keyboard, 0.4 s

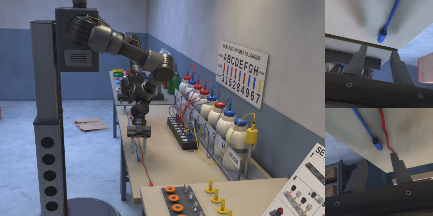R -81 653 1346, 3 76 -65, 100 0 4, 42. L -229 654 2123, -14 76 64, -98 0 -21, 42. Base. Camera 1460, 1 31 95, 100 -5 0

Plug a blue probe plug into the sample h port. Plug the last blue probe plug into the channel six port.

R> d2 f15 s1 x23 L> f16 s3 x25
